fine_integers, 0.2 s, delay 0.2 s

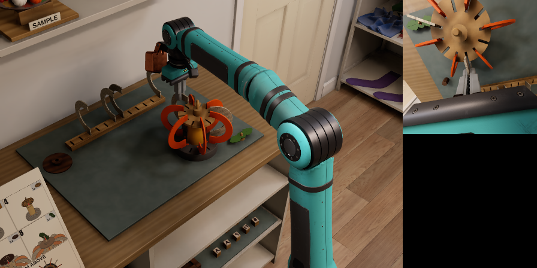R 742 -23 174, -2 0 -100, -14 99 0, 3. Base. Camera -365 741 1176, 60 -46 -65, -59 -81 3
74179,-2282,17435,2158,-31156,26,319,0,0,0

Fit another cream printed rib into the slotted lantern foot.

74105,-2289,17058,2023,-31142,31,18,-11,-1,0
